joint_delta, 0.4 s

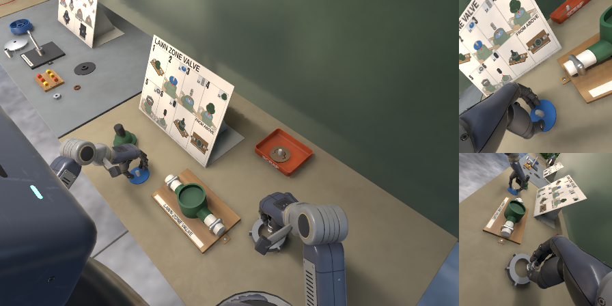R joints 70 30 -74 123 52 -92 -21, 382 -145 133, 0 0 -100, 63 78 0, 14, tips 15 31 125, 21 61 126, 4 60 126, -13 54 122, -28 56 109. L joints 96 36 -88 99 48 -63 -18, 443 341 25, 0 1 -100, -97 25 0, 30, tips 15 -24 124, 23 -70 125, 6 -69 125, -10 -40 66, -22 -39 59. Torso joints 644. Base. Camera 57 -209 831, 56 28 -78, 41 -91 -4

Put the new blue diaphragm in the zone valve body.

R500500500500500500500486t501506499i500496499m500499499r500500500l500500500 L500498498499497502500492t500495500i500504500m500505500r500500500l500500500 B500500500
